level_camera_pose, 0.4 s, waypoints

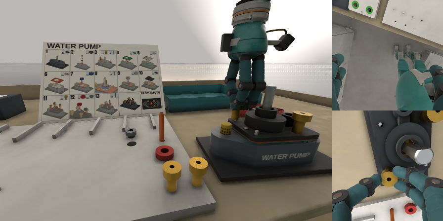R 155 78 300, 1 100 -1, -1 -1 -100, 16, tips 0 -17 144, 12 16 146, -12 17 146. L -355 -209 -18, 0 100 0, 88 0 48, 126, tips 0 75 145, 12 -74 147, -12 -74 147. Base. Head -29 18. Camera 189, 0 31 95, 100 0 0
R539519325501600499499499400016t500500500i500500500m500500500 L411448246500600500588500548126t500500500i500500500m500500500 B500500500 E500500

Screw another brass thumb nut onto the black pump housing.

R539519325500600499419500442000t500514494i500490497m500488496 L411448245 E501499
